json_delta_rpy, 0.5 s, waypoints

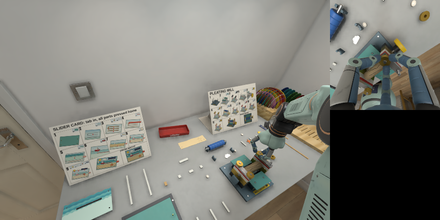R 379 -303 125, 0 0 -100, -82 -57 0, 21, tips 0 -19 146, 18 8 146, -12 11 145. Base. Camera 61 202 668, 80 -8 -60, -10 -100 0

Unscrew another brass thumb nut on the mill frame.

{"arm": {"position": {"x": 1.6, "y": -0.5, "z": 1.0}, "rotation": {"roll": -0.5, "pitch": 0.2, "yaw": 56.7}, "grip": 0.04, "thumb": {"thumb_x": 0.0, "thumb_y": 9.0, "thumb_z": -4.0}, "index": {"index_x": -7.3, "index_y": -9.8, "index_z": -5.1}, "middle": {"middle_x": 2.7, "middle_y": -7.1, "middle_z": -2.8}}, "base": {"forward": 0.0, "left": 0.2, "turn_left": 0.0}}
